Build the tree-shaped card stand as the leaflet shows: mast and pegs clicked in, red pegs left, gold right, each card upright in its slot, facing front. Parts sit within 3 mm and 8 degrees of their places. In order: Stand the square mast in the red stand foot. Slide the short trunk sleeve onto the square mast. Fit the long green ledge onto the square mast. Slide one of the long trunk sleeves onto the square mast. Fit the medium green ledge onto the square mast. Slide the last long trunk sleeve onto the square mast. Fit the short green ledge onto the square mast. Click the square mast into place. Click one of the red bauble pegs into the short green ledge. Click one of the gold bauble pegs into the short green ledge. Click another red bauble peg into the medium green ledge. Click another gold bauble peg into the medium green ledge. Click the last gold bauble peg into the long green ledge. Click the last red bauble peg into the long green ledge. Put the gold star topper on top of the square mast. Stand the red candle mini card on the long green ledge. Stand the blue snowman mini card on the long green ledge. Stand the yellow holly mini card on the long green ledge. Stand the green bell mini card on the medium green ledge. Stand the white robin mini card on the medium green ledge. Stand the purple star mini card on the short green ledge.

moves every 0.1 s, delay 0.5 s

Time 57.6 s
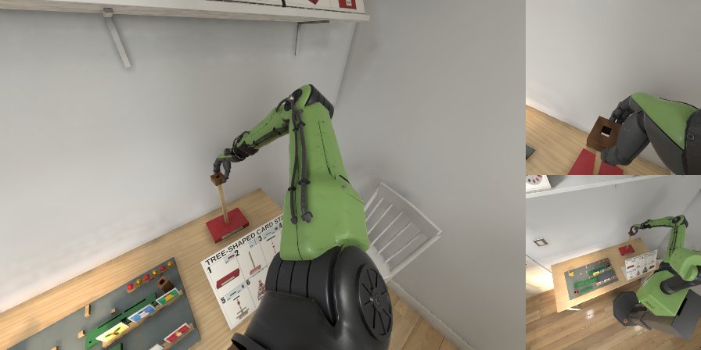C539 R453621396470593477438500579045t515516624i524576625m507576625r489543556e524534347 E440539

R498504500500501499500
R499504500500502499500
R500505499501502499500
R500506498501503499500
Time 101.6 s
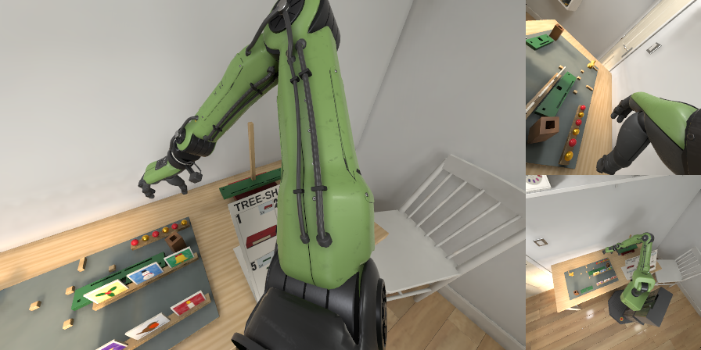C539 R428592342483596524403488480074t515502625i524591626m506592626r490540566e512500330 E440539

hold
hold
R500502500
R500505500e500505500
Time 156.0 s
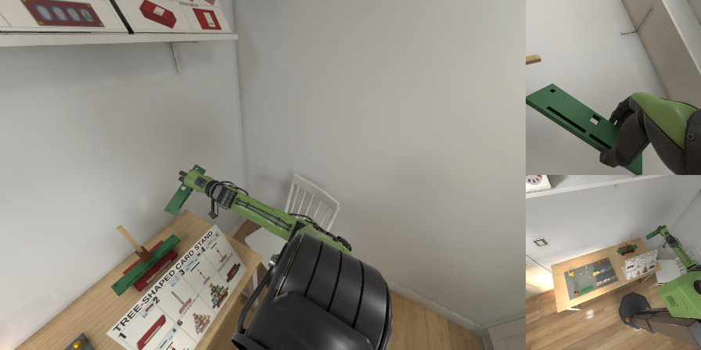C539 R422620383455554571426432504044t515513624i524572625m506572626r490543555e527622317 E440539

R464501496483505494500
R464502495483504493500
R464502492483503493500
R463502488482502494500t503530493
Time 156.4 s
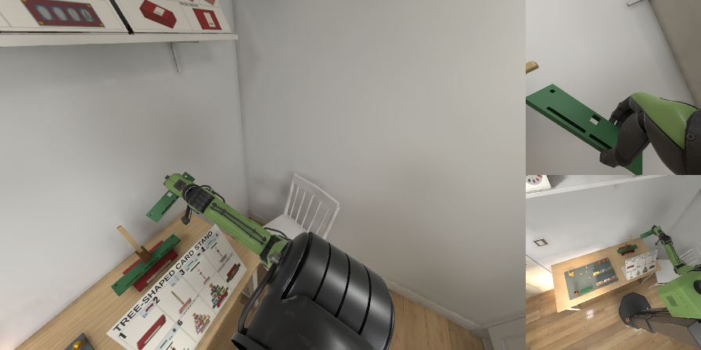C539 R408622378469572562424442529044t515513624i524572625m506572626r490543555e504626311 E440539

R464502485483501493500
R465502480483500492500
R465502476483499492500
R467503471484498492500
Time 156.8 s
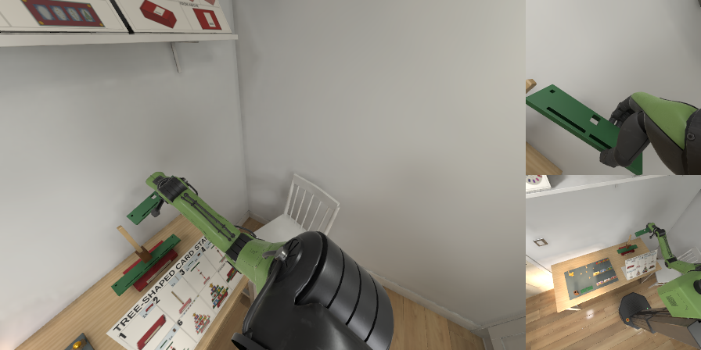C539 R393624375480588543421460546044t515513624i524573625m506572626r490543555e481619310 E440539

R471505469485498491500
R479512474489498493500
R487518482493499496500
R494521491
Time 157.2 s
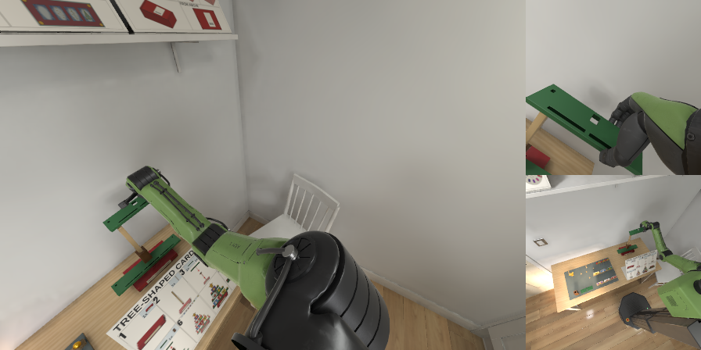C539 R378626366491598519418482554044t516513624i524573625m506572626r490543555e462606309 E440539

R498518497499500500500
R500515500
R500510499
R500505499t501530493i498486496
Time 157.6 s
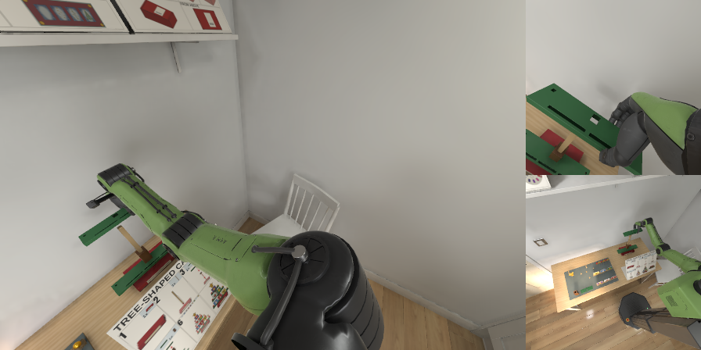C539 R370631355502600502415500553044t516513624i524573625m506572625r490543555e452595306 E440539

hold
hold
hold
hold
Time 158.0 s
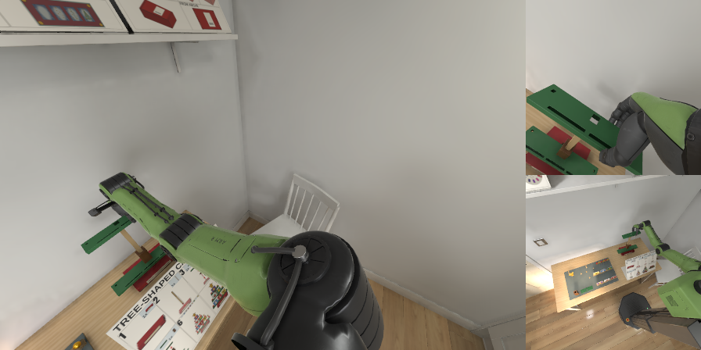C539 R369638354502600501415501553044t516513624i524573625m506572626r490543555e452596305 E440539

R500492500
R499483499
R498473498
R496469494499499500500
R488469486499496500500
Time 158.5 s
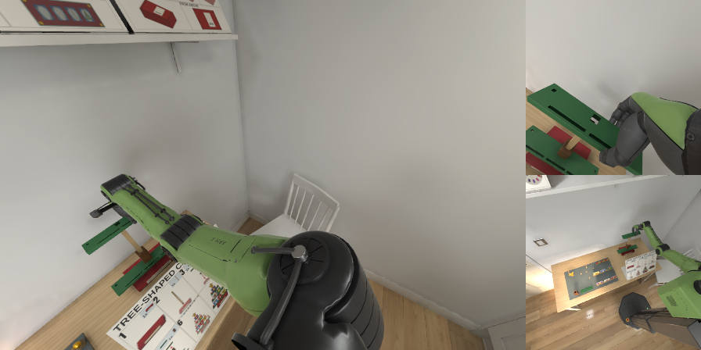C539 R369638354502600501415501553044t516513624i523573625m506572625r490543555e452596305 E440539

R480471479499494500500t500530494
R478474476499494501500
R482478478500495501500
R490487486500496500500
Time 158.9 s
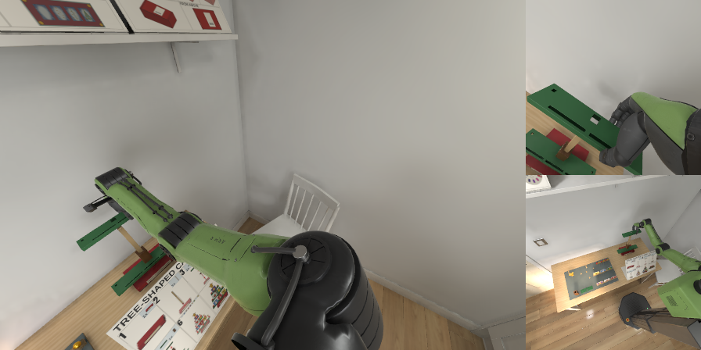C539 R368628353502600501415501553044t516513624i523573625m506572625r490543555e451593306 E440539

R497494495
hold
hold
B500500499
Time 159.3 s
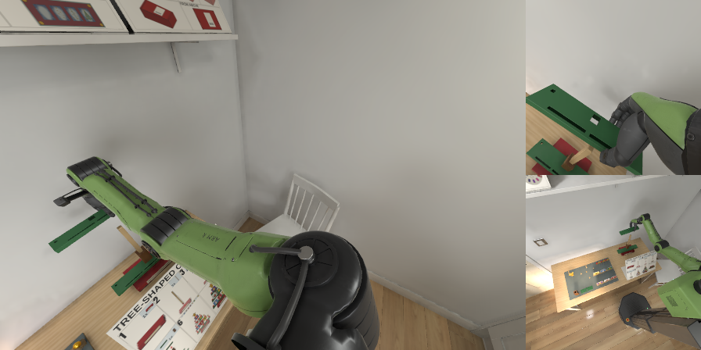C539 R360617345501600500411501546044t515513624i523572625m506572625r490543555e446586303 E440539

B500500490
B500500476
R501500501 B500500468
B500500474
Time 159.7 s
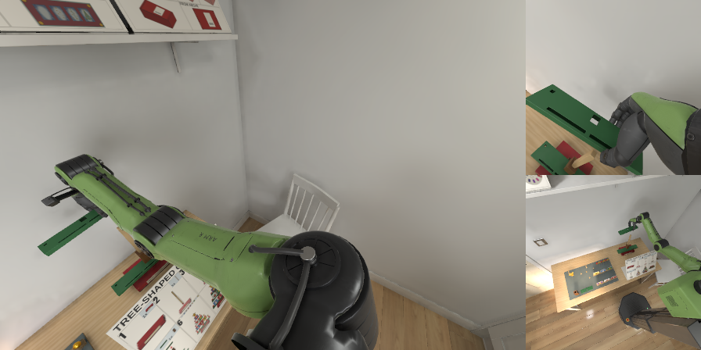C539 R359616343501600500410501544044t515513624i523572625m506572625r490543555e444584302 E440539

hold
R498499497
R497500496500500500500
hold
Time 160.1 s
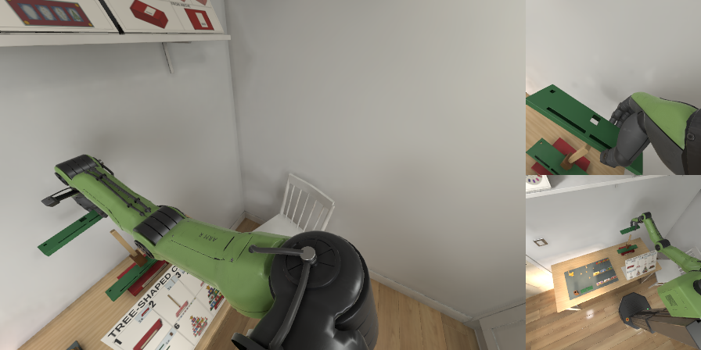C539 R359616344501600501410501544044t515513624i523572625m506572625r490543555e445584303 E440539

hold
hold
R501501500
R499507499e500507500
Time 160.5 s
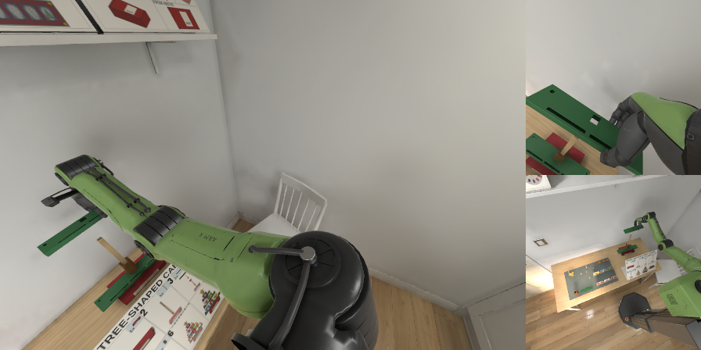C539 R359616343501600500410501544044t514513624i523572625m506572625r490543555e445584303 E440539

R499515498e500516500
R500522499e500522500
R500525500e500523500
R500524500t503530493i499487497e500522500
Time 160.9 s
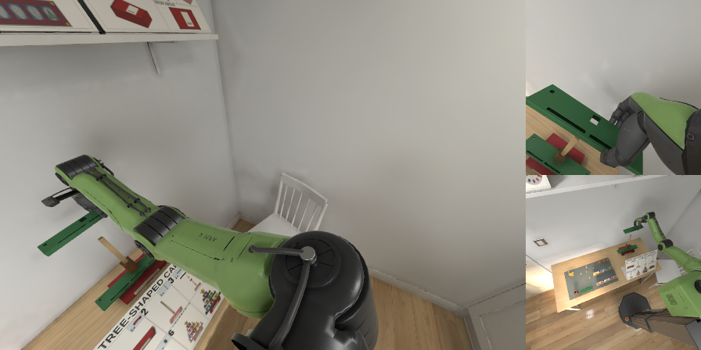C539 R359616343501600500410501544044t514513624i523572625m506572625r490543555e444584302 E440539

R500519499e500521500
R500512499e499516500
hold
hold
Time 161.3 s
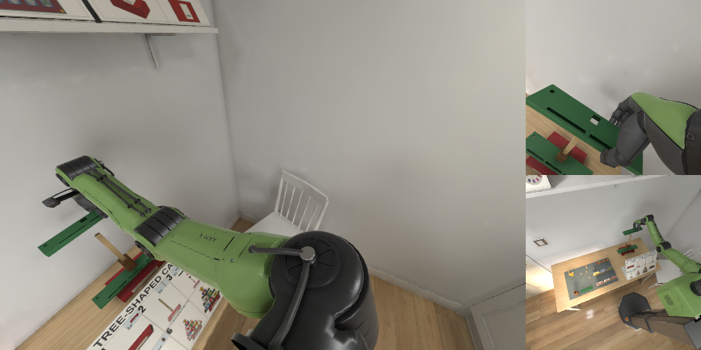C539 R359617343501600500410501544044t514513624i523572625m506572625r490543555e445585302 E440539

hold
hold
hold
R499506499
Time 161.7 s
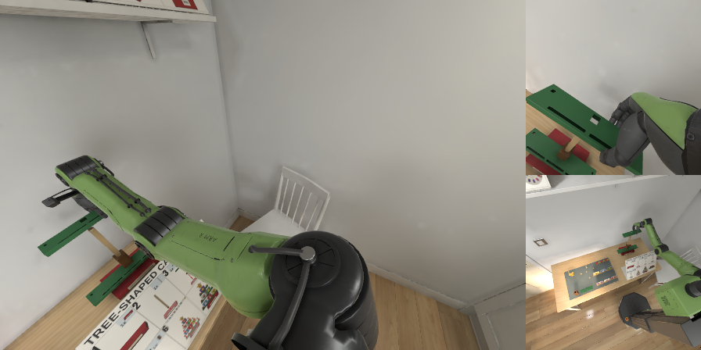C539 R359616343501600500410501544044t515513624i523573625m506572625r490543555e445584302 E440539

R499512498
R499513498
R499511499
R500509499
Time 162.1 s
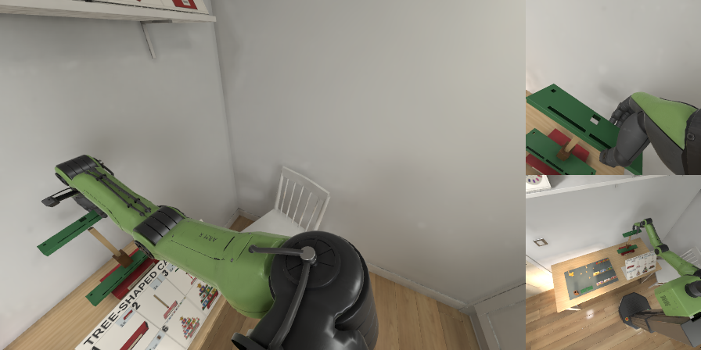C539 R359616343501600500410501544044t516513624i523573625m506572625r490543555e445584302 E440539

R500507499
R500504499
hold
hold
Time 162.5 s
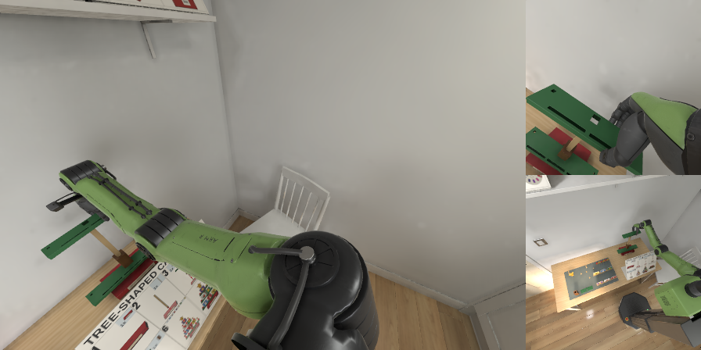C539 R359621343501600500410501544044t516513624i523573625m506572625r490543555e445586302 E440539

hold
R499500499500500501500
R499502499t501530494m500485495
R500504499
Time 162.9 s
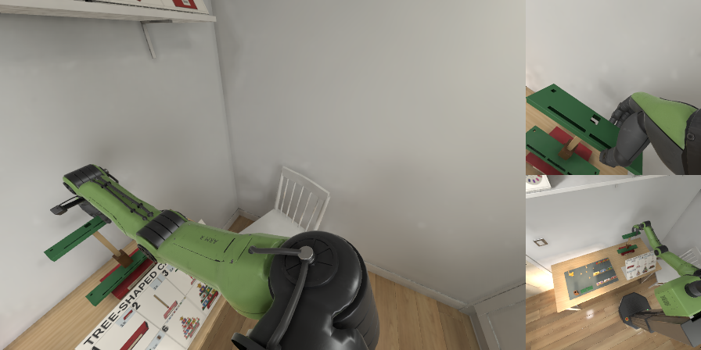C539 R359624343501600500410501544044t516513624i523573625m506572625r490543555e445587302 E440539

R500504499
R500504499
R500505499
R500507499
R500507500
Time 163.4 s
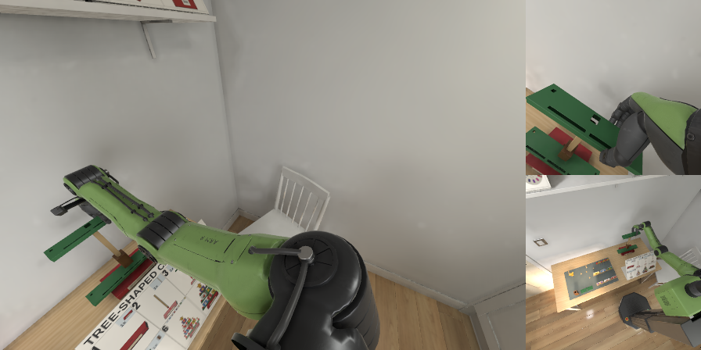C539 R359624343500600500410500544044t515513624i523573625m506572625r490543555e446588301 E440539

hold
hold
hold
hold
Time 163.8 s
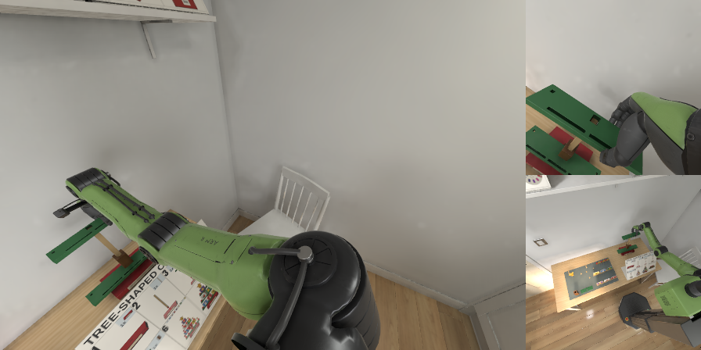C539 R359627343500600500410500544044t515513624i523572625m506572625r490543555e446589301 E440539

hold
hold
hold
R500501500
R500505500e500508500
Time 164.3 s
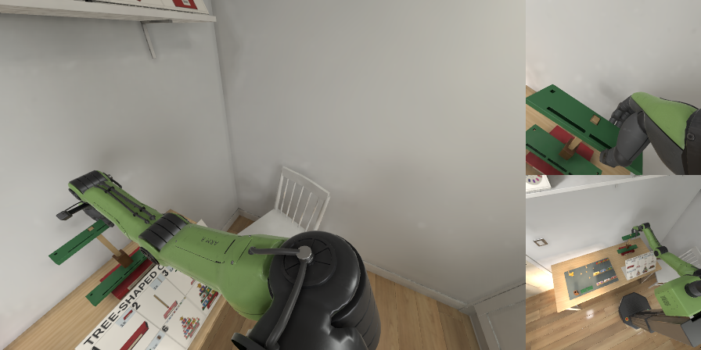C539 R359628343500600500410500544044t515513624i523572625m506572625r490543555e446589301 E440539

R500511499e500515500
R500517499e500520499
R500522500e501522499
R500527499e501524499
R500527499e501524499
R500525499e500523499
R500523500e500522500
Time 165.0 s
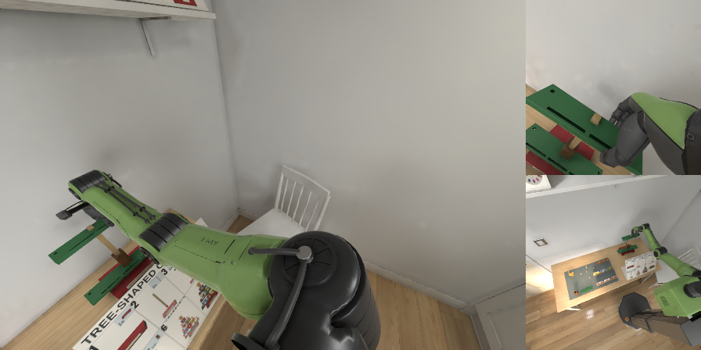C539 R359627343500600501410500544044t515513624i523572625m506572625r490543555e446590301 E440539

R500521500e500522500
R500522499e500523500
R500521499e500523500
R500522499e500523500
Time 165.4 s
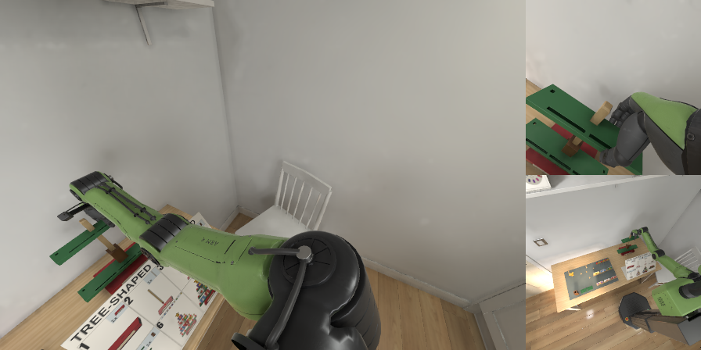C539 R359629343500600501410500544044t515513624i523572625m506572625r490543555e446591301 E440539

R500522500e500523500
R500522500e500523500
R500522500e500523500
R500521499e500523500
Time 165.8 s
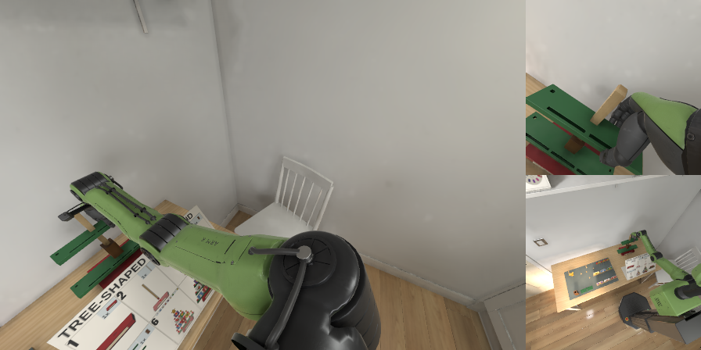C539 R359630343500600500410500544044t515513624i523572625m506572625r490543555e446591301 E440539

R500518499e500522500
R499513499e500518500
R499506499
hold
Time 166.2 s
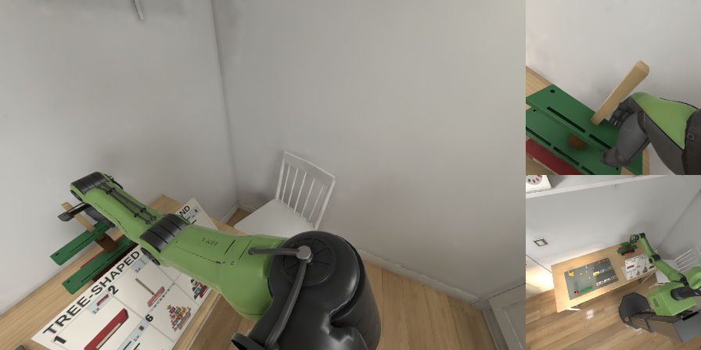C539 R359629343500600501410500544044t515513624i523572625m506572625r490543555e446591301 E440539

hold
hold
hold
R500501500t501522497i499491498m500489497
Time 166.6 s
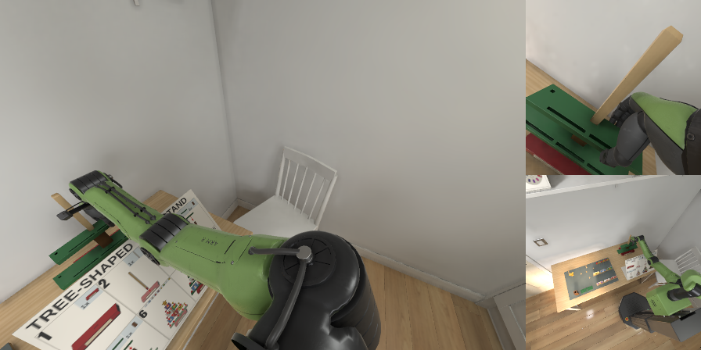C539 R359627343500600500410500544044t515513624i523572625m506572625r490543555e446589301 E440539

Rt500506500i500497500m500497500
Rt500499500i500501500m500501500
Rt500498500i500502500m500502500
Rt500497500i500504500m500503500
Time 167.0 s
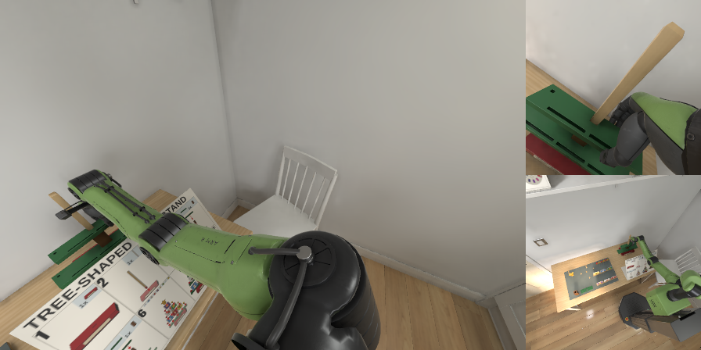C539 R359628343500600500410500544044t515513624i523572625m506572625r490543555e446589301 E440539

Rt500497500i500505500m500505500r500500501
Rt500493499i500511500m500513499r500498505
Rt500497499m500511499r500497506
Rt500499500r500497507
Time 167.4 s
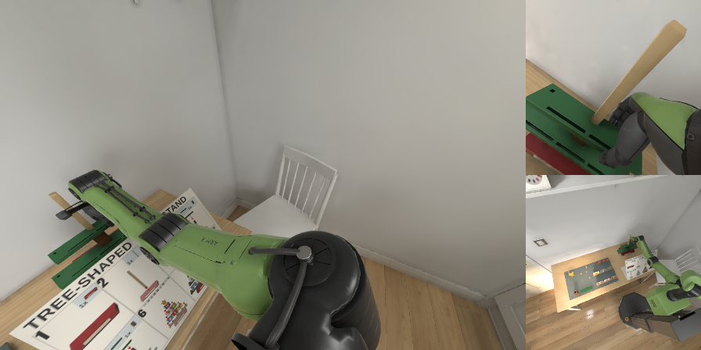C539 R359628343500600500410500544048t515511625i523574625m507573626r490543555e446589301 E440539

Rr500499506
hold
Rt500501500i501501500
hold
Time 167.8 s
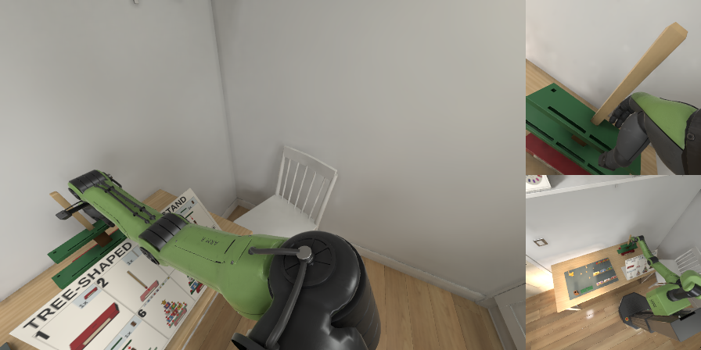C539 R359628343500600500410500544061t515506624i523582625m507582626r490542558e446589301 E440539

hold
R500491500
R500481500
R501470500500501500500
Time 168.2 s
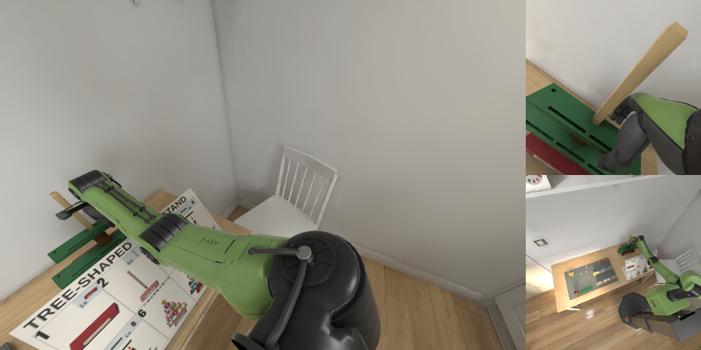C539 R359628343500600500410500544065t515507624i524586625m507587625r490540565e446589301 E440539

R504464503499502500500r500500501
R514468515498507500500
R525478528497513501500
R533489537497516501500
R536495538497517501500
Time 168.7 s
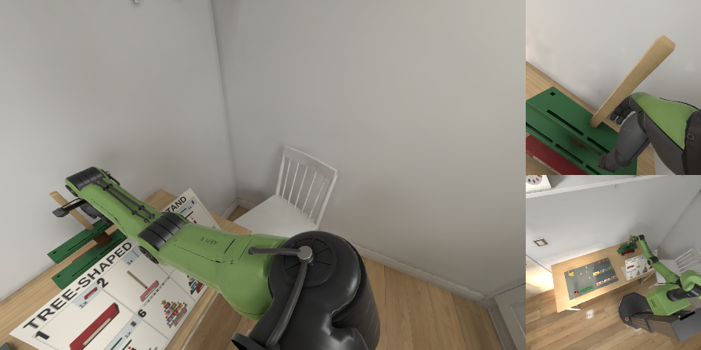C539 R359622343500600500410500544065t515507624i524586625m507587625r490540565e445587302 E440539

R537499537498517501500
R538500536499517502500
R540500535499518502500
R542500534500518503500
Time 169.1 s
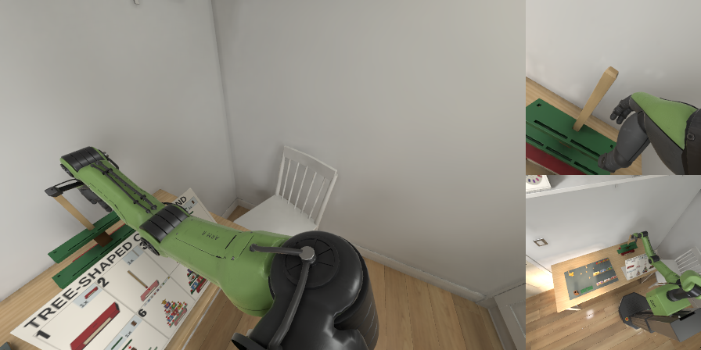C539 R366610351499600497417500556065t515507624i524586625m507587625r490540566e449587308 E440539

R543499532501517503500
R543497530503516503500
R544495528504516504500
R545495527506516505500
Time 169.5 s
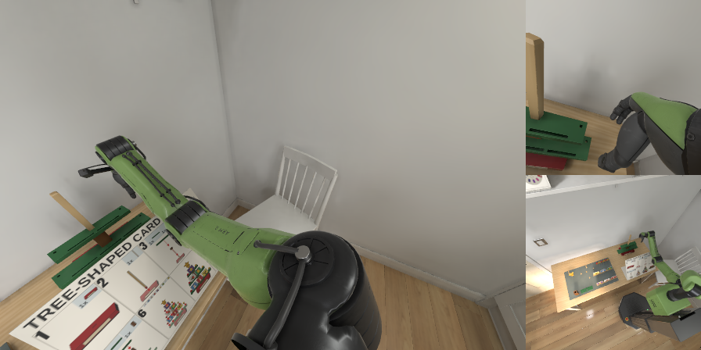C539 R382609367495600496435500576065t515507624i524586625m507587625r490540566e458593315 E440539

R544497527507515506500
R544499528507515506500
R542504530505516505500
R541508532503516505500
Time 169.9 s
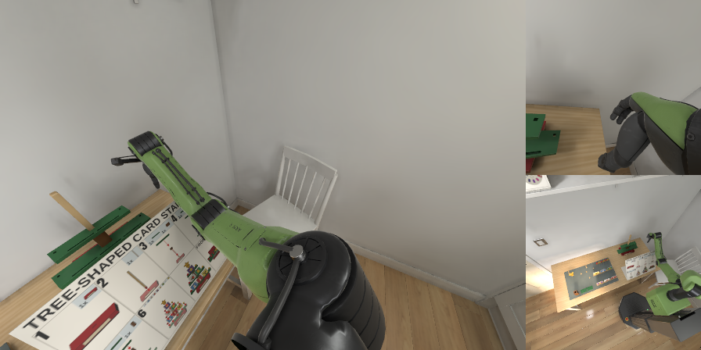C539 R400609380489599500456495590065t515507624i524586625m507587625r490540566e470600322 E440539

R540510532502517504500
R541509531501517504500
R541507529501517504500
R543503528502517504500
